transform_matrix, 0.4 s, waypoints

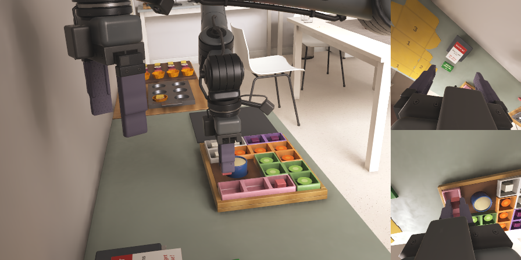R 143 -22 92, 0 0 -100, -27 -96 0, 20. L 394 187 337, 5 4 -100, 22 -98 -3, 94. Base. Camera 462 658 517, -32 -86 -41, -93 37 -7
right matrix: 0.962 -0.274 0.000 0.143 -0.274 -0.962 -0.002 -0.022 0.001 0.002 -1.000 0.092; gripper: 0.020
left matrix: 0.975 0.216 0.047 0.394 0.214 -0.976 0.043 0.187 0.055 -0.032 -0.998 0.337; gripper: 0.094
base: 0.000 0.000 0.000

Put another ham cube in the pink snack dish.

right matrix: 0.963 -0.268 0.000 0.139 -0.268 -0.963 -0.001 -0.009 0.000 0.001 -1.000 0.070; gripper: 0.018
left matrix: 0.975 0.216 0.048 0.393 0.214 -0.976 0.042 0.187 0.055 -0.031 -0.998 0.337
base: 0.001 0.000 0.000
